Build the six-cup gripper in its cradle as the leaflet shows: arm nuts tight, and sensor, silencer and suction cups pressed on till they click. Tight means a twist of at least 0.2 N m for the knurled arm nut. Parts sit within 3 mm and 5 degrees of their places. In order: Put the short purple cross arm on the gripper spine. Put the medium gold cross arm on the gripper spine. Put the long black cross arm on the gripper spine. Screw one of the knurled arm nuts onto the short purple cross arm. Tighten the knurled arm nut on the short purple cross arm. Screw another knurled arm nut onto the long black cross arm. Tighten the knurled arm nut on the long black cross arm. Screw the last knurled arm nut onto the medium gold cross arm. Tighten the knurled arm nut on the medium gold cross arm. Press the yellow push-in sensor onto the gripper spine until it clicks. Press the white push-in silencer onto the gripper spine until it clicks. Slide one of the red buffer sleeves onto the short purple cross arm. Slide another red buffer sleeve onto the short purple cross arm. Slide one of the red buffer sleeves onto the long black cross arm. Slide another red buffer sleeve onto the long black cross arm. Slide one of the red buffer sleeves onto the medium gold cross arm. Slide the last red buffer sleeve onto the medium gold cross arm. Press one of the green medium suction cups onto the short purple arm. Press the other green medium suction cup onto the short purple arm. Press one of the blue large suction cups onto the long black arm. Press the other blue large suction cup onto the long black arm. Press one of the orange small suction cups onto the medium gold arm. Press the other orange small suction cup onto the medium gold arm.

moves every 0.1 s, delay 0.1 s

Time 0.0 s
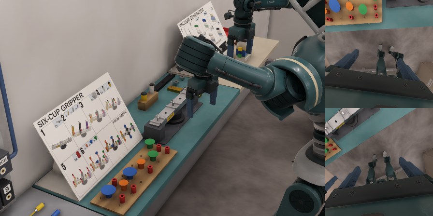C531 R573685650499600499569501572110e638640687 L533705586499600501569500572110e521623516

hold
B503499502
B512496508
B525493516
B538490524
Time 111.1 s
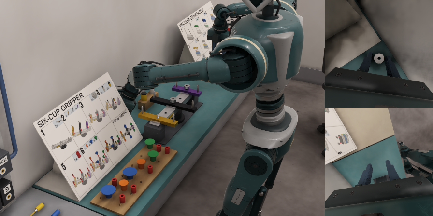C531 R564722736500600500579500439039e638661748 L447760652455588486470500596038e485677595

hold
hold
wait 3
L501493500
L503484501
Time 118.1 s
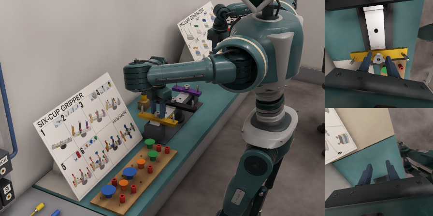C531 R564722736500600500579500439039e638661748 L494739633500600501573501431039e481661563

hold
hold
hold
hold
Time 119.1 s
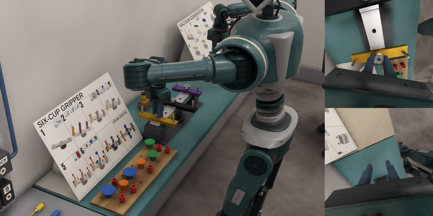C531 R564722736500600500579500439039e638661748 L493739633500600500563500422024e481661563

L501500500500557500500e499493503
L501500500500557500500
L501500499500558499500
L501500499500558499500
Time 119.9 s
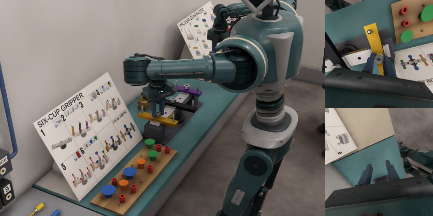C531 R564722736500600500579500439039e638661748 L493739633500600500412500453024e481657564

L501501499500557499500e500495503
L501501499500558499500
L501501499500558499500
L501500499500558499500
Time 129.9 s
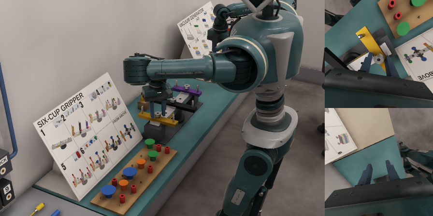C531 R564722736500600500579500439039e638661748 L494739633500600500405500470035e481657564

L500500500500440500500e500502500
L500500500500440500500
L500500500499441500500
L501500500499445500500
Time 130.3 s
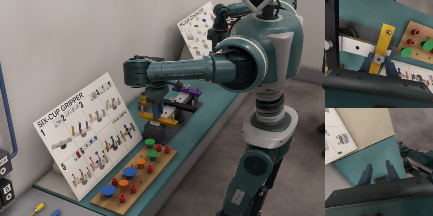C531 R564722736500600500579500439039e638661748 L494739633500600501471501404035e481659564

L500500500500464500500
hold
L500500500500498500500
L500500500
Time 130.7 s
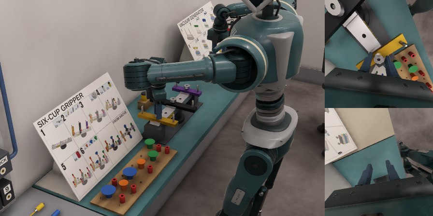C531 R564722736500600500579500439039e638661748 L494739633500600501523500403035e481661563

L500500500500500500465
hold
hold
hold
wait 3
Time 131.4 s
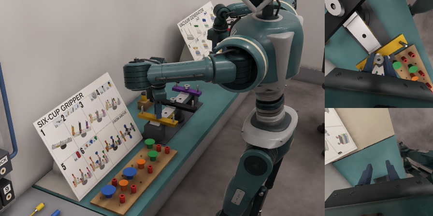C531 R564722736500600500579500439039e638661748 L494739633500600501523501403025e481661563

hold
L500500499500504500500
L500500499500524500500e500496504
L500500499500545500500
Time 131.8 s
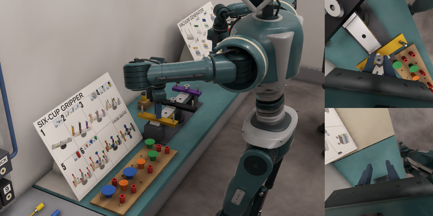C531 R564722736500600500579500439039e638661748 L494739633500600501518501402024e481661563

L500500500500557500500
L500500500500559500500
L500500500500559500500e499495503
L500500500500560500500
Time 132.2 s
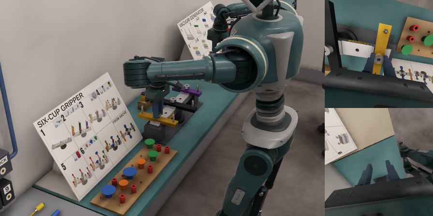C531 R564722736500600500579500439039e638661748 L494739633500600500442500418024e481659564

L500500500500560500500
L500500500500560500500e500495502
L500500500501559499500
L500500500500559499500
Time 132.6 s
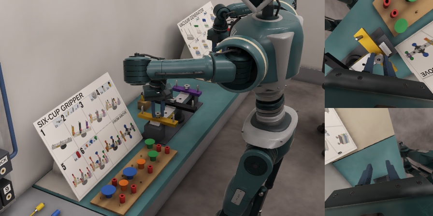C531 R564723736500600500579500439039e638661748 L494739633500600500400500491024e481657565

L501500500500560499500e500496503
L501500500500560499500
L501501500500559499500
L501501500500559499500e500496503
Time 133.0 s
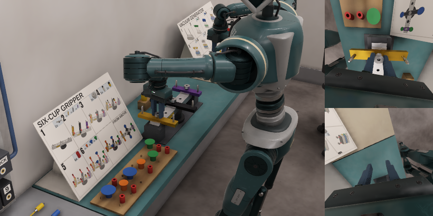C531 R564722736500600500579500439039e638661748 L493739633499600500428499569024e481656565

L501501500500560499500
L501501500500560499500
L501501499500560499500
L501501499500559499500e500495501
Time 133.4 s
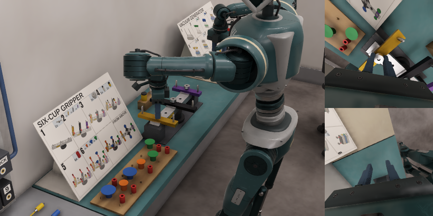C531 R564722736500600500579500439039e638661748 L493739633499600500494500600024e481654566

L501501499500559499500
L501501499499559499500
L501501499499560499500
L501501499499556499511
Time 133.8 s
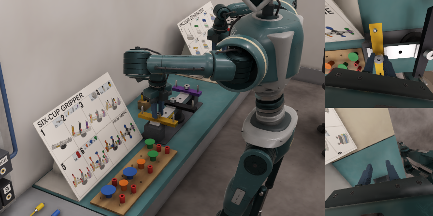C531 R564722736500600500579500439039e638660748 L493739633499600501578500562024e481653567

L501500499499536499500
L500500499
L499500500500502500500
hold
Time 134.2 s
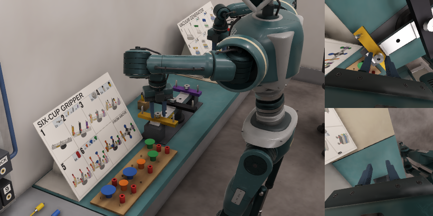C531 R564722736500600500579500439039e638661748 L494740633500600500597500524035e481653567

L500500500
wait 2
L500500500500477500500e500497500
L500500500500453500500
L500500500500442500500
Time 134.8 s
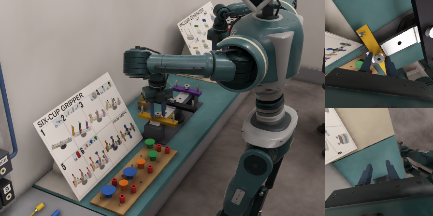C531 R564722736500600500579500439039e638661748 L494740633500600500590500544035e481652567

L500500500500441500500
L500500500500441500500e500501499
L500500500499441500500
L500500501499442500500
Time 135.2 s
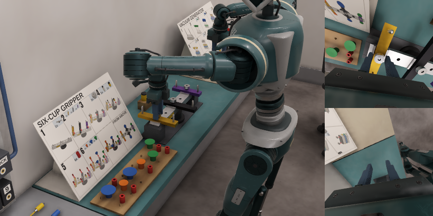C531 R564722736500600500579500439039e638661748 L494740633500600501526499596035e481653566

L500500500500441500500
L500500500500441501500
L500500500500441501500e500501499
L500500500500442500500
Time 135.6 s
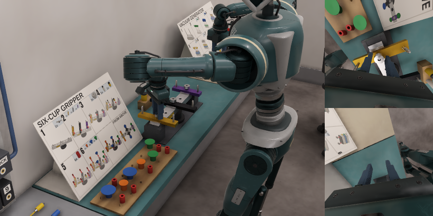C531 R564722736500600500579500439039e638660748 L494740633500600500454500589035e481655565

L500500500500442500500
L500500500500441500500
L500500500500441500500e500501499
L500500500499441500500
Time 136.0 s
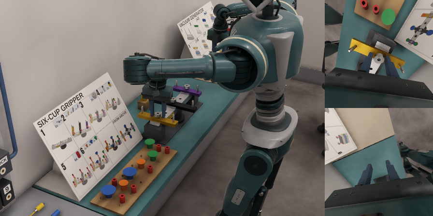C531 R564722736500600500579500439039e638661748 L494740633500600500401500515035e481657565

L500500500499441500500
L500500500500441500500
L500500500500441501500e499504498
L500500500500441501500
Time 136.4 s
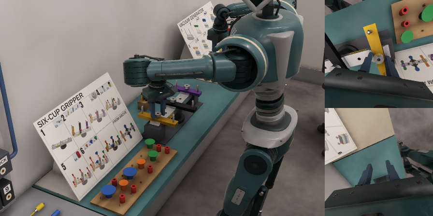C531 R564722736500600500579500439039e638660748 L494740633500600500424501436035e481658564

L500500501499442500500
L500500500500442500500e500501499
L500500500500441500500
L500500500500441500500
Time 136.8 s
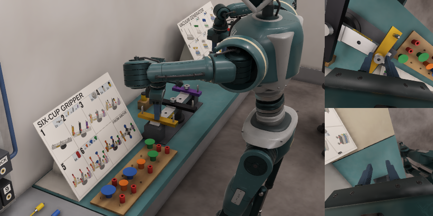C531 R564722736500600500579500439039e638661748 L494740633500600501497501400035e481660564

L500500500499441500500
L500500500499441500500
L500500500500445500465e500502498
L500500500500465500500
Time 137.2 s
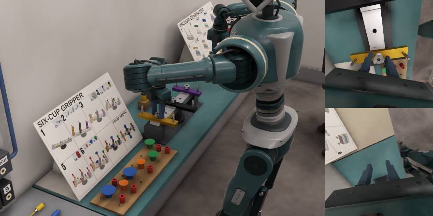C531 R564722736500600500579500439039e638661748 L494740633500600500573500431035e481662563

L500500500500486500500
hold
L501500500500504500500
L501500500500525500500
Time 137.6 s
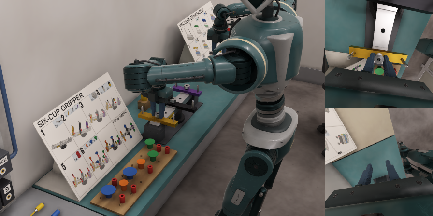C531 R564722736500600500579500439039e638662748 L494740633500600500586500448025e481662563

L501500500500547500500
L501500500500559500500e499493502
Re500497500 L501500500500562500500
L501500500500562500500
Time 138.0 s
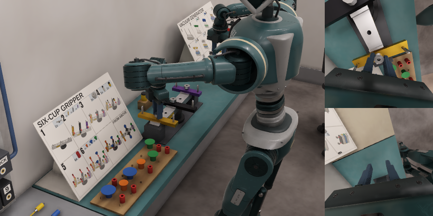C531 R564723736500600500579500439039e638662748 L494740633500600500536500407025e481661563

L501500500500561500500
L501500500500561499500
L501500500500562499500
L501500500500562499500
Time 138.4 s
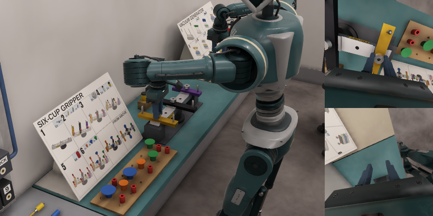C531 R564723736500600500579500439039e638661748 L493740633500600500451500413025e481659564

L501500499501562499500
L501500499501561499500e500493500
L501500499500561499500
L501500499500562499500
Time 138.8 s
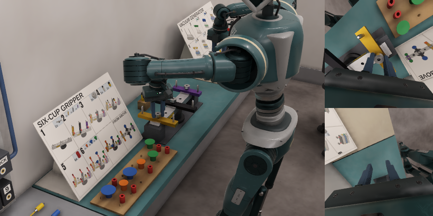C531 R564722736500600500579500439039e638661748 L493740633500600500401500483025e481657565

L501500499500562499500
L501500499500561499500
L501500499500561499500e500494501
L501500499500561499500
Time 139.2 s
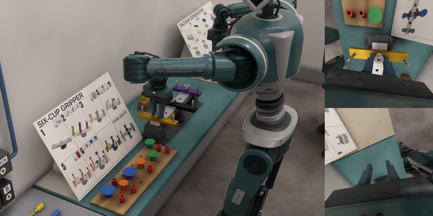C531 R564723736500600500579500439039e638660748 L494740633500600500424499565025e481656565

L501500499500559499500
L500500499500545500500
L500500499500528500500
L500500499500513500500
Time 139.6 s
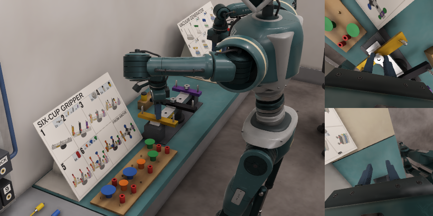C531 R564722736500600500579500439039e638661748 L494740633500600501487499599025e481654566

hold
hold
L500500499500508500500
L500500499500515500500
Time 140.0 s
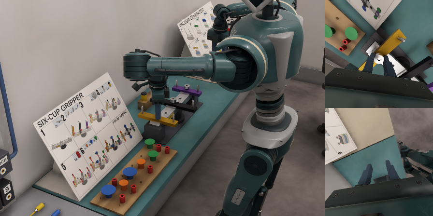C531 R564722736500600500579500439039e638661748 L494740633500600501494499600025e481654566

L500500499500519500500
L500500499500519500500
L500500499500519500500
L500500499500519500500e500495501
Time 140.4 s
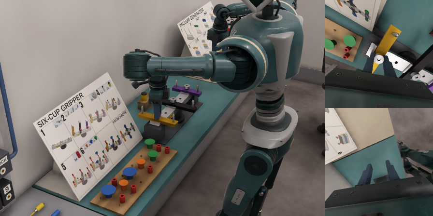C531 R564722736500600500579500439039e638661748 L494740633500600500522500598025e481654566

L500500499500519500500
L500500499500519500500
L500500499500519500500
L500500499500519500500
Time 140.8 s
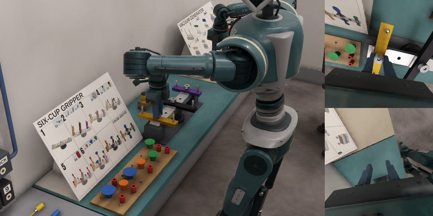C531 R564722736500600500579500439039e638661748 L494740633500600500544500590025e481653566

L500500499500515500500
L500500499500511500500
L500500500500496500500
hold
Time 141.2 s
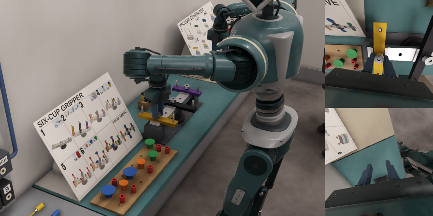C531 R564722736500600500579500439039e638661748 L494740633500600501562500579026e481653566

L500500500500496500500
hold
hold
L500500500500500500514
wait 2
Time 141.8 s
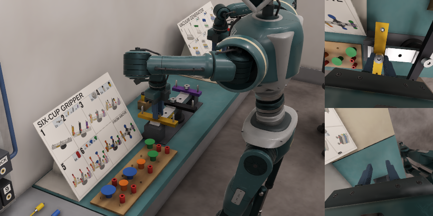C531 R564722736500600500579500439039e638661748 L494740633500600500557500582026e481653566

hold
hold
hold
L499492500
L499483501
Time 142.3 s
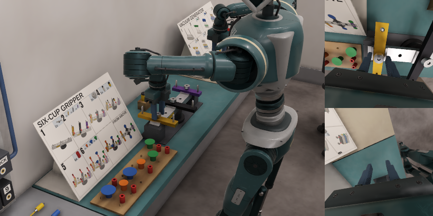C531 R564722736500600500579500439039e638661748 L494740633500600500557500582039e481653566

L498476508
L495475517500499500500
L490478534500498500500
L486484550500497500500
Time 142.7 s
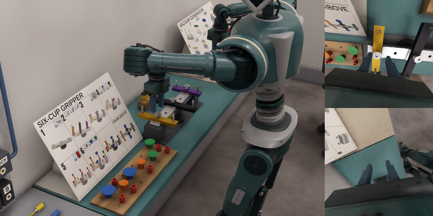C531 R564722736500600500579500439039e638661748 L493731636500600501556500583039e481649567

L483491560500497500500e503500555
L482495564499496500500
L482499565500496500500
L483504563500496500500
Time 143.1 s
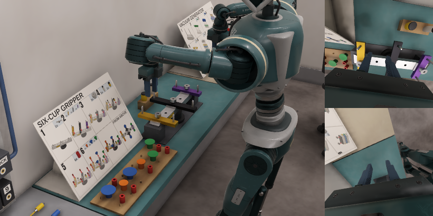C531 R564722736500600500579500439039e638661748 L487726656500600500553500585039e482649588

L484512555501497501500
L487519546501497501500
L490525532501497501500
L494527519
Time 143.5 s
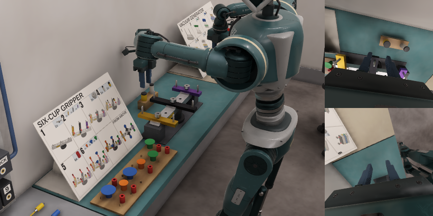C531 R564722736500600500579500439039e638661748 L479730682501600500548500588039e489657611

L496523508500499501500
L498516503
L499508501
hold
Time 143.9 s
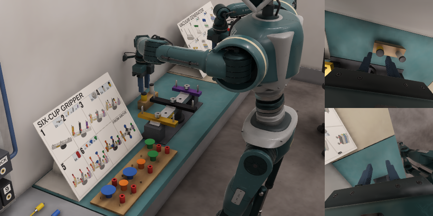C531 R564722736500600500579500439039e638661748 L477739688500600500546500589039e494664618

hold
hold
hold
L499506502
L498513503501500500500
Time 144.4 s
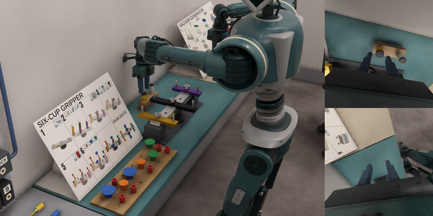C531 R564722736500600500579500439039e638661748 L477740688500600500546500589039e494665618

L499518502
L499519501
L500516501
L500510500
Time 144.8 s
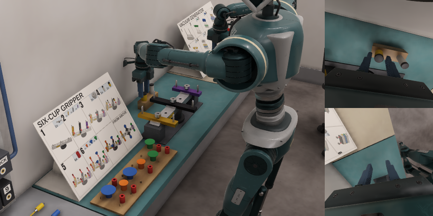C531 R564722736500600500579500439039e638661748 L477746688500600501546500589039e496669619

L500505500500500500500
L500503500
L500502500
hold
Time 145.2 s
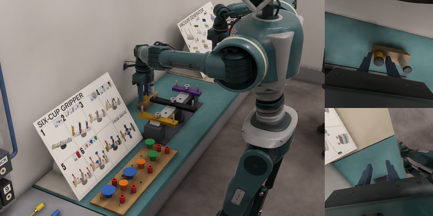C531 R564722736500600500579500439039e638661748 L477749688500600500546500589039e497671620

L500500500500500500461
L500500500
hold
hold
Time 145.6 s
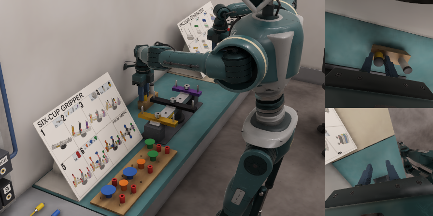C531 R564722736500600500579500439039e638661748 L477750688500600500546500589028e497671620

hold
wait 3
L500493500
L500485500
L504478499
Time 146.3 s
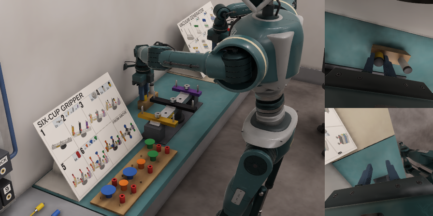C531 R564722736500600500579500439039e638661748 L477750688500600500546500589025e497671620

L511477497
L525479493
L538481489
L550482487e491476488
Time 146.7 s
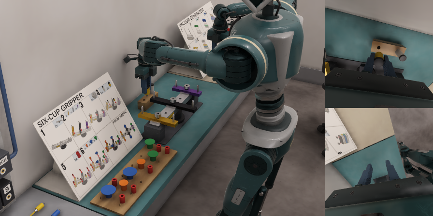C531 R564722736500600500579500439039e638661748 L482740687500600501546500589025e493664616

L555484486e495477491
L553488486e498480495
L546493487e500489499
L538498490e502494503
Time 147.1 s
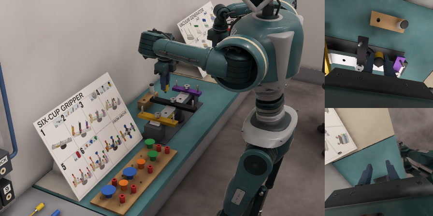C531 R564723736500600500579500439039e638661748 L501734683499600501546499589025e490654612

L530503492
L518507496
L509509498
L504507499
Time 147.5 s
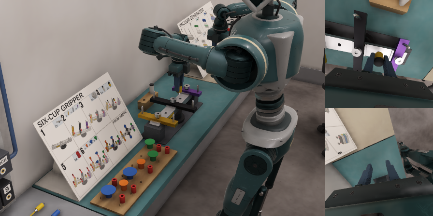C531 R564722736500600500579500439039e638661748 L516734679500600500546500589025e491653613

hold
hold
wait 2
L500501500
L500503499
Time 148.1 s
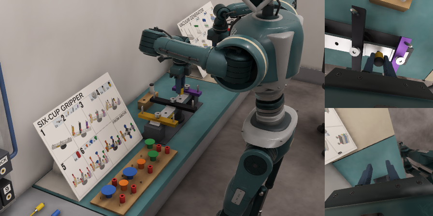C531 R564722736500600500579500439039e638661748 L517736679500600500546500589025e491654614

L500505499
L500506499
L500506500
L501506500
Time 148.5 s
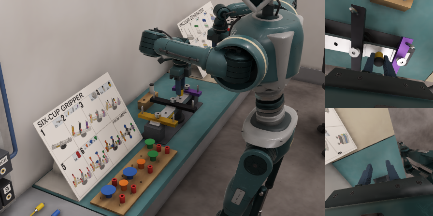C531 R564722736500600500579500439039e638661748 L517738678500600500546500589025e491655614

L501506500
L500506500
L500506500
L500506500
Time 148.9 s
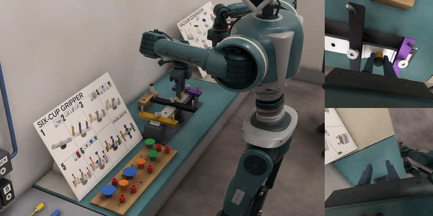C531 R564722736500600500579500439039e638661748 L517740678500600500546500589025e491656614

L500506500
L500506500
L501506500
L501508500
